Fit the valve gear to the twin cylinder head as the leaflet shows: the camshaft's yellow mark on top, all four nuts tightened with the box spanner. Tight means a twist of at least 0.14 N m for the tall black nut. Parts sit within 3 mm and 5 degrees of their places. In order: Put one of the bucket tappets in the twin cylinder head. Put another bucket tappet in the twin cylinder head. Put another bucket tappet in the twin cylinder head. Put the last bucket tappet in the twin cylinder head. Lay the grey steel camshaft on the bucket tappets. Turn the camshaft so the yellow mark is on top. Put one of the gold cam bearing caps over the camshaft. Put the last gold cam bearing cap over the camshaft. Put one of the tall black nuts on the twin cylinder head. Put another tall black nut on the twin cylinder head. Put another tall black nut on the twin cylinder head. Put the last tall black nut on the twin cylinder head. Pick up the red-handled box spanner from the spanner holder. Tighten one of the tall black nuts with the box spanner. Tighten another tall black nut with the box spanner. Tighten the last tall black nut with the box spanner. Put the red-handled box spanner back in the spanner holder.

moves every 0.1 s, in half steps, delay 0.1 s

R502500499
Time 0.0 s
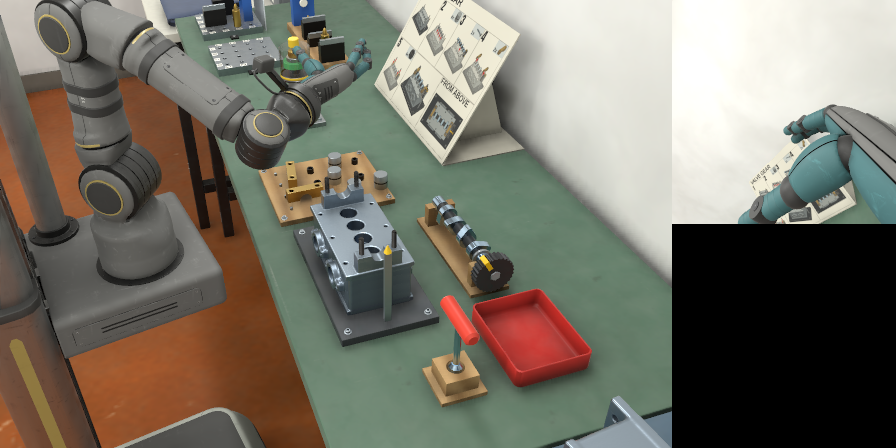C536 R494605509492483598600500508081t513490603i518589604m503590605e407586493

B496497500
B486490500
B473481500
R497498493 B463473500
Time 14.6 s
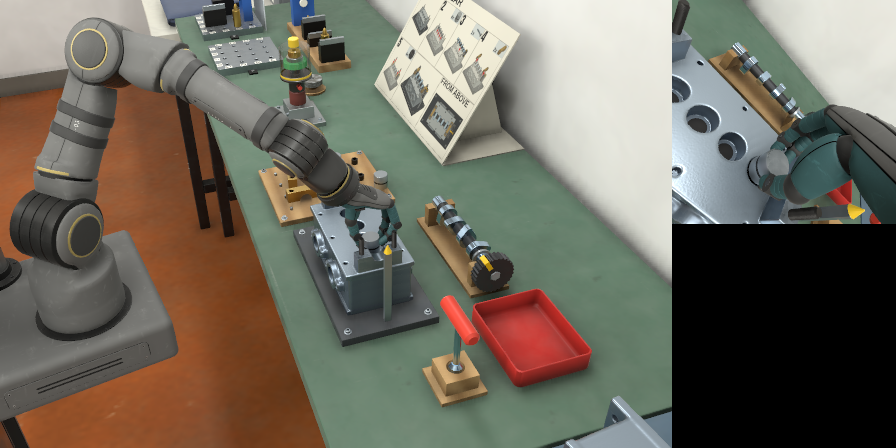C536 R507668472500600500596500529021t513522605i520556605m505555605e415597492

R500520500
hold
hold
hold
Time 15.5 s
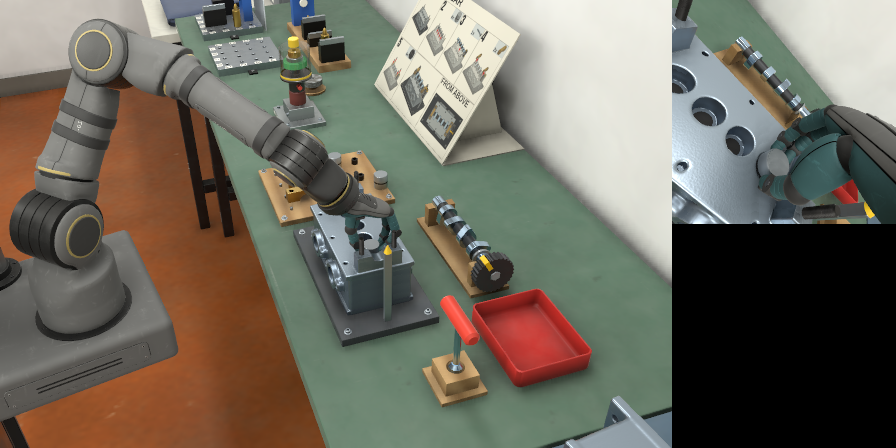C536 R507671472500600500596500529023t513522604i520557605m505556605e416597492

Rt500497500i500502500m500502500
Rt500493500i500506500m500506500
Rt500493500i500507500
Rt500493500
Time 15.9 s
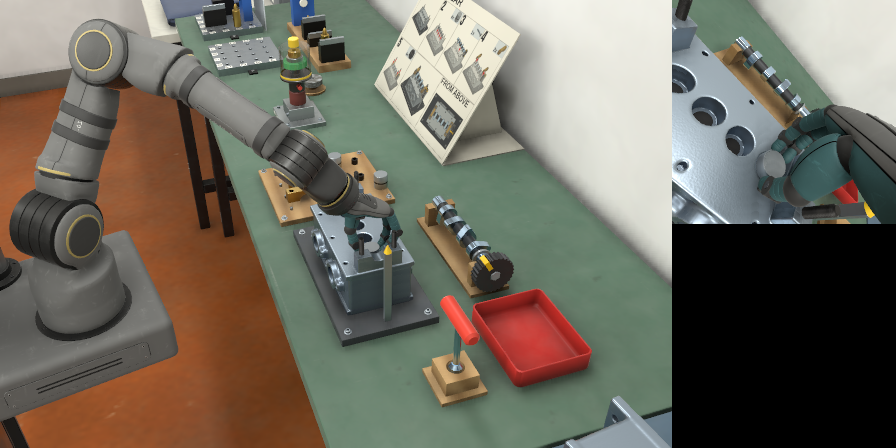C536 R507672472500600500596500529026t513520604i520559605m505558605e416597492

Rt500495500i499505500
Rm501501500
hold
Rt500499501
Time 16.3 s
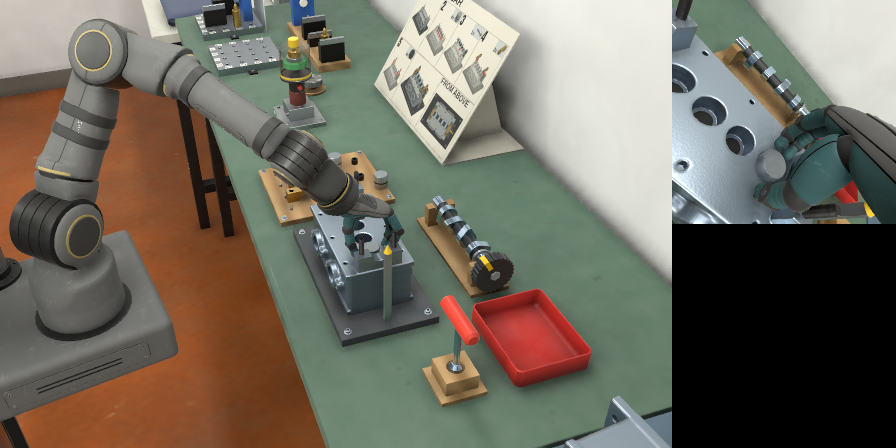C536 R507672472500600500596500529038t513514604i520565605m505562605e416597492

Rt500501500
Rt500507500i500498500m500498500
Rt501512498i500494500m500495499
Rt501517497i500492499m499493498
R503484512501500497500t501512498m500496499
R503450533502498490500t500501500i500499500m500502500
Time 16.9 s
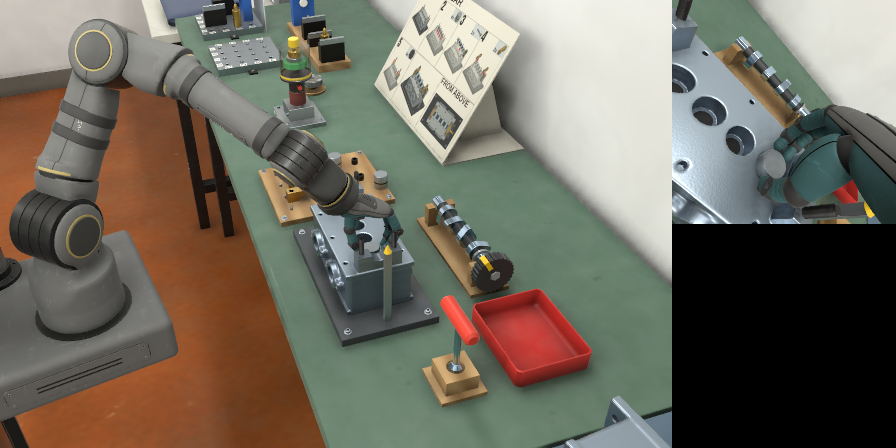C536 R507672472500600500596500529029t513520604i519563605m506560604e416597492

R507422564505498481500t500491501i501506501m500508501
R508416592506496472500t500488501i501508501m500510501
R507426612509496464500
R508440624513494462500m500504501
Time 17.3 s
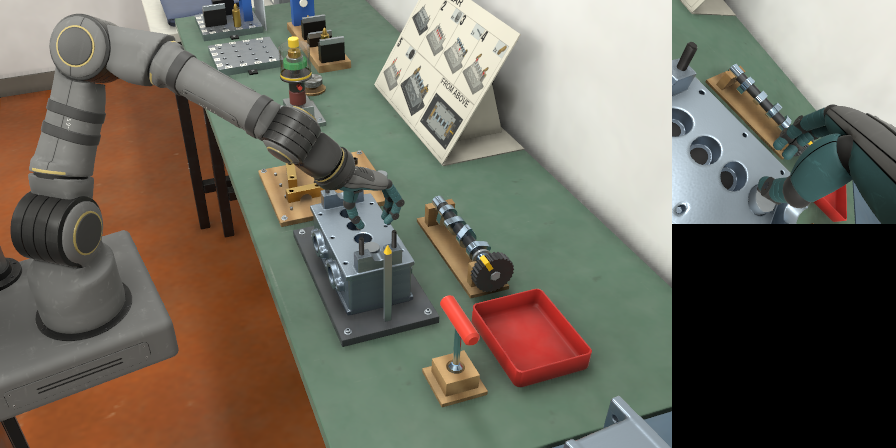C536 R508662480509600502595491530035t513517604i520564605m505564605e408594491

R511452630516492461500t500497500e452482479
R512462634519492462500e471484473
R512472634518492471500e488494488
R513482635515494483500e502506516
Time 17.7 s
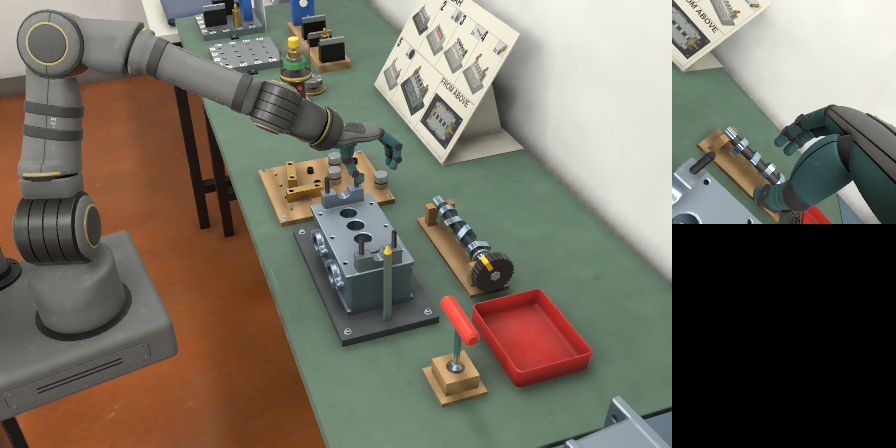C536 R510652502531595510589468532044t513511604i520567605m505568605e400591489

R514492637508492499500e513526553
R519504639502492514500
R519524635494492526500
R519548629486494534500
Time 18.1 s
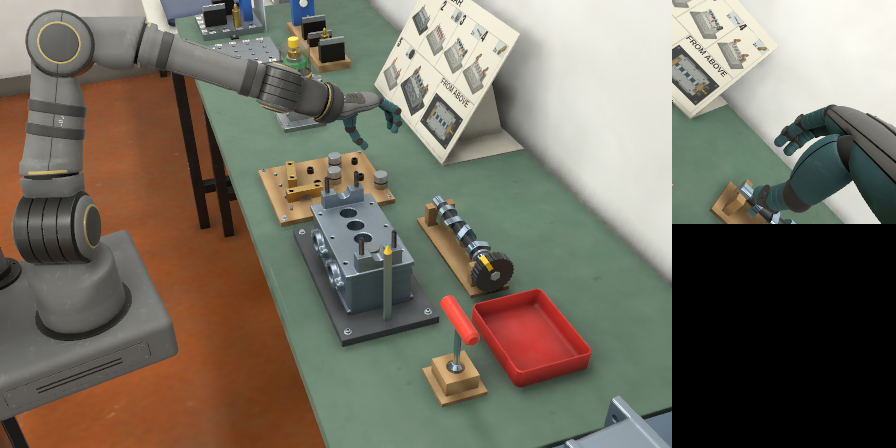C536 R512650525534592517586462534044t513511604i520567605m505568605e401595495

R516574612482494536500
R514600592480494536500
R512614566481496534500
R509616542482496529500
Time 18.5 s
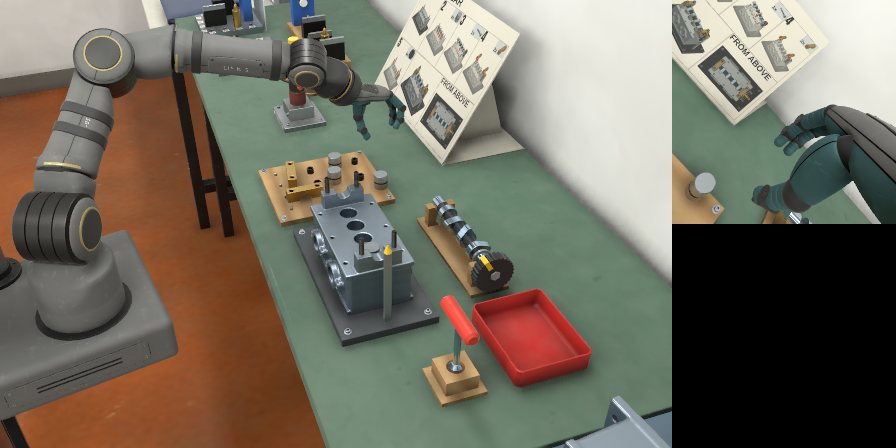C536 R514658543517598511590480539044t513511604i520567605m505568605e409611512

R505594522487498521500
R502558510492498512500
hold
R502506499
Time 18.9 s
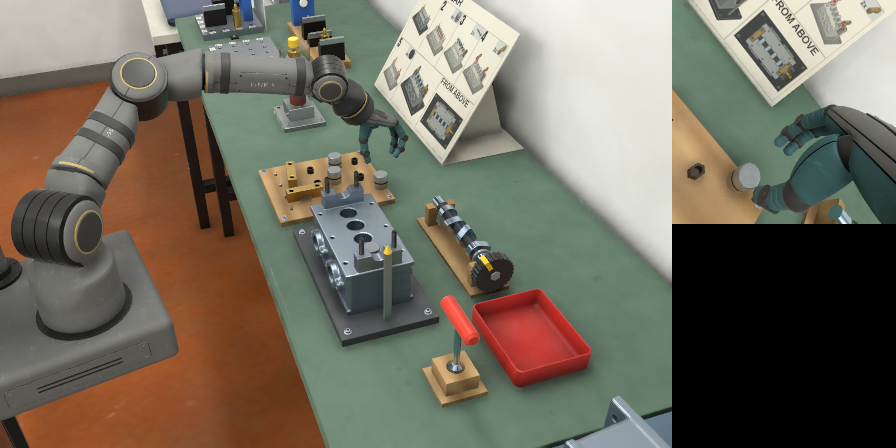C536 R515677551501600500591499542044t513511604i520567605m505568605e417622517

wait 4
R499498498
R499496498
hold
hold
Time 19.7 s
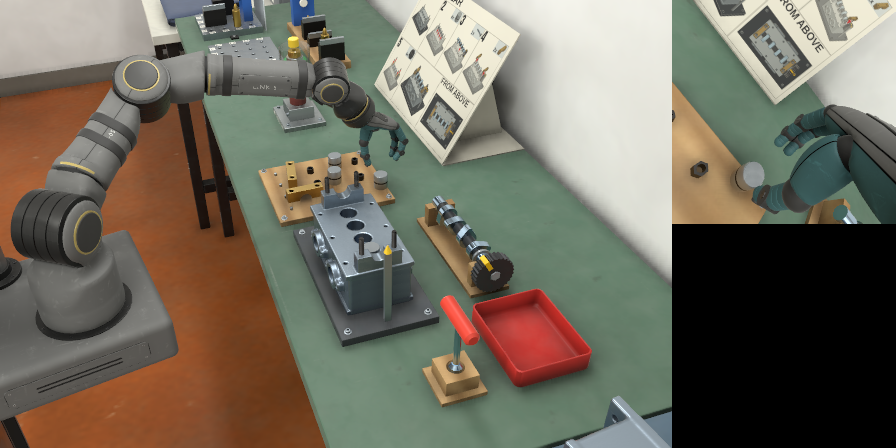C536 R515678551500600500590500543044t513511604i520567605m505568605e417622517

hold
R502522499t500503500i500498500m500497500
R502546499t500504500m500498500
R502560499t501512499i499494500m500494499
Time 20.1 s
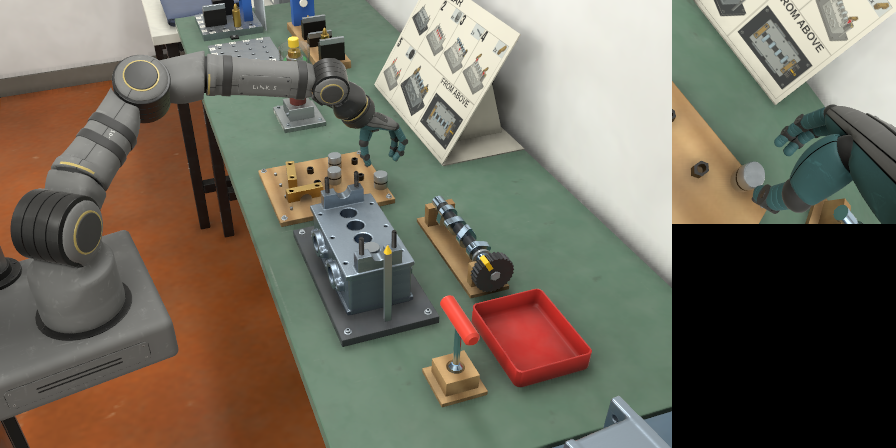C536 R515679551500600500590500543042t513512604i520566605m505567605e417623517

R502554499t500503500i500499500m500498500
R501534497t500510499i499495500m500494499
Rt499496500i500501500m500501500
Rm500501500
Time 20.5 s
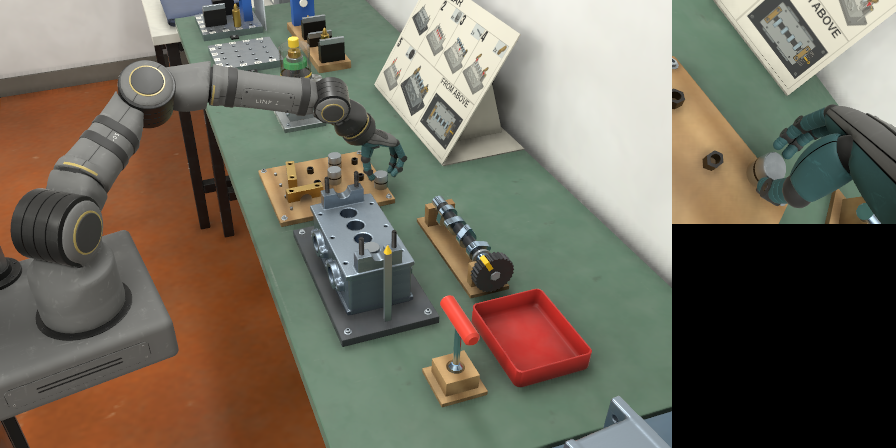C536 R515688551500600500590500543030t513520604i520562605m505562605e418625518

Rt500494501
hold
hold
Rt500506500i500495500m500495500
hold
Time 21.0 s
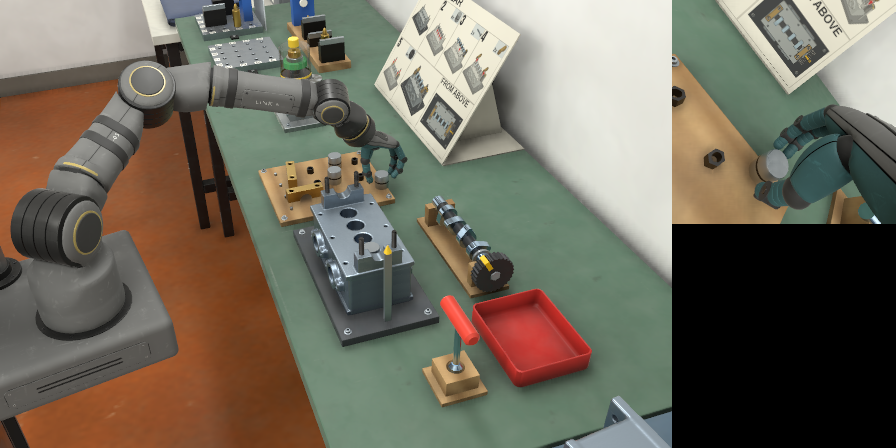C536 R515688551500600500590500543037t513515605i520564605m505564605e418626518

Rt500506500i500495500
Rt500505500i500495500m500495500
Rt500505500i500495500m500495500
Rt500502500i500499500
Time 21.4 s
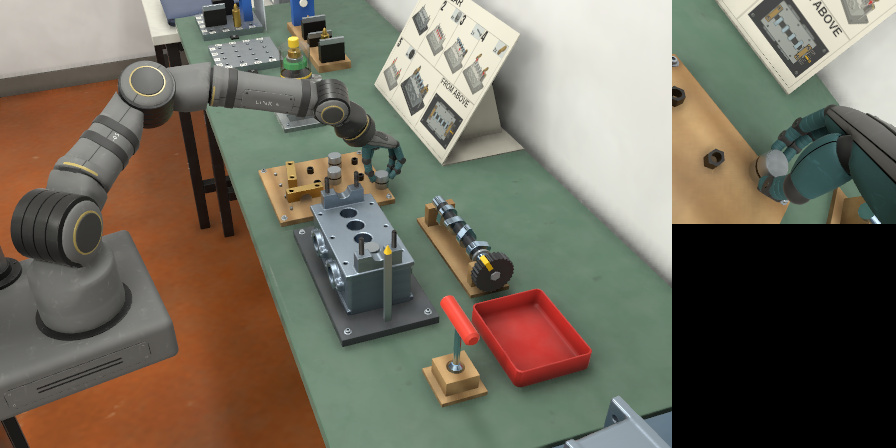C536 R515688551500600500590500543024t513521605i520558606m505558605e418626518

Rt500503499i500498499m500499499
Rt501509498i500496499m500498499
Rt501515496i499493498m500495498
Rt501516495i499492498m500494498
R501482497502502499500m500493498
R500448496505502496500i499491498
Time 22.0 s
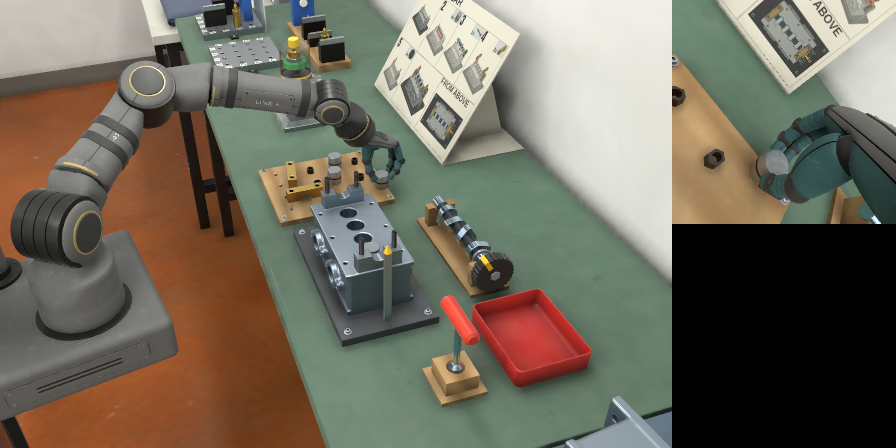C536 R515688551500600500590500543021t513523604i520557605m505557605e418626518

R497412488510502487500
R493386477515502479500
R489380459517504473500
R487384438518506471500
